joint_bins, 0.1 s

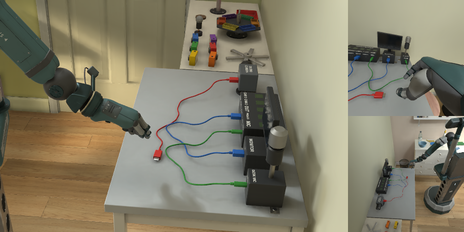R joints -77 16 126 -16 40, 156 548 130, -29 45 -85, 69 71 14, 18, tips 15 24 124, 15 70 125, 7 43 74. Torso joints 540. Base. Camera 1120 408 796, -82 20 -53, 21 98 3

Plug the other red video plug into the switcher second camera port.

128 128 128 128 128 48 128 128 128 128 128 128 128 128 128 128 152 129 141
